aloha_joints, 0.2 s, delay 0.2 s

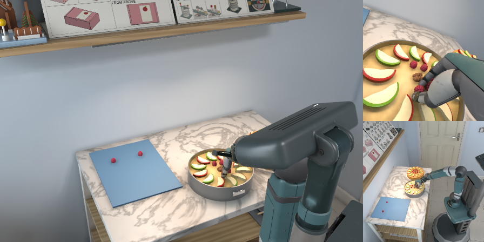R joints 39 -6 131 15 21, 420 -263 64, 20 11 -97, 56 -83 2, 6, tips 16 32 125, 15 63 126, 6 44 71. Torso joints 470. Base. Camera -200 635 894, 59 -63 -50, -72 -69 1
[0.689, -0.098, 2.285, 0.255, 0.366, 0.06, 0.016, 0.032, 0.125, 0.015, 0.063, 0.126, 0.006, 0.044, 0.071, 0.470, 0.000, 0.000, 0.000]

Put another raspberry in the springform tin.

[0.688, -0.097, 2.288, 0.249, 0.367, 0.12, 0.016, 0.028, 0.125, 0.015, 0.066, 0.126, 0.006, 0.044, 0.071, 0.470, 0.000, 0.000, 0.000]
